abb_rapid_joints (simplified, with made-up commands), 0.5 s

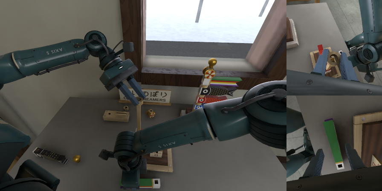R joints 94 -23 -121 91 -87 61 -3, 258 142 72, 3 -5 -100, 90 43 0, 48. L joints 85 70 -79 110 -47 73 -65, 390 190 320, -13 -74 -67, -99 17 0, 27. Torso joints 406. Base. Camera 106 37 595, 70 34 -63, 43 -90 0
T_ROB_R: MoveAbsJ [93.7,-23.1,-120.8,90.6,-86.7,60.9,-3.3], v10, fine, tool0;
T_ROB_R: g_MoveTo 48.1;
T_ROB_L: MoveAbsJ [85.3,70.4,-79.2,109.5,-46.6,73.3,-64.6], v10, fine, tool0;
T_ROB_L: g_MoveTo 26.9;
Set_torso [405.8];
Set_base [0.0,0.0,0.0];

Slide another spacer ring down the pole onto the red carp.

T_ROB_L: MoveAbsJ [75.6,70.3,-82.5,108.9,-50.8,66.0,-72.8], v200, fine, tool0;
T_ROB_L: g_MoveTo 0.0;
